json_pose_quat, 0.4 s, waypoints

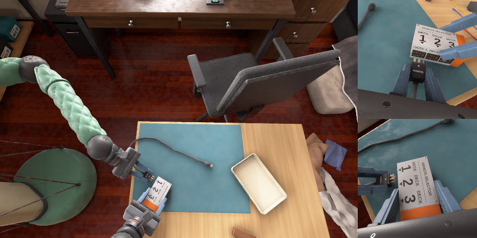R 430 -717 803, 74 8 -67, 11 -99 -1, 60. L 468 -637 784, 9 -84 -53, -99 -11 0, 25. Camera 494 -778 1536, 30 22 -93, 58 -81 0
{"right": {"position": [0.430, -0.717, 0.803], "rotation": [0.024, -0.913, -0.047, -0.406], "gripper": 0.060}, "left": {"position": [0.468, -0.637, 0.784], "rotation": [0.324, 0.650, -0.584, 0.361], "gripper": 0.025}}

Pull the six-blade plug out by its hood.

{"right": {"rotation": [0.023, -0.912, -0.047, -0.407], "gripper": 0.050}, "left": {"position": [0.468, -0.632, 0.785], "rotation": [0.324, 0.650, -0.585, 0.360], "gripper": 0.000}}
